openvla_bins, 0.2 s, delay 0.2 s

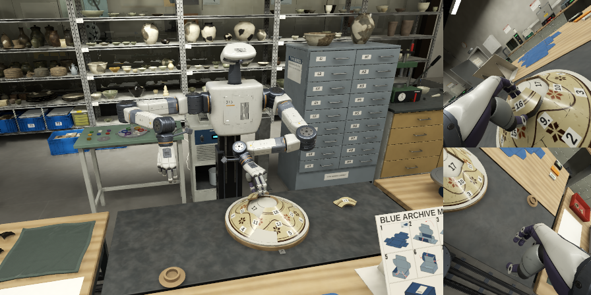R -215 118 1328, -6 73 69, 18 68 -71, 49, tips 15 15 124, 24 79 125, 6 79 125, -10 40 66, -22 39 59. L 161 200 1369, 22 97 4, -44 7 90, 44, tips 15 -17 124, 24 -76 125, 7 -75 125, -10 -42 56, -22 -42 51. Base. Camera 849, -2 -92 -40

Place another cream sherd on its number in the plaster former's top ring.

128 128 128 128 128 128 129 128 128 128 128 128 128 128 128 128 128 128 128 128 128 128 131 128 129 128 137 132 78 128 128 128 128 128 128 128 128 128 128 128 128 128 128 128 128 128 128
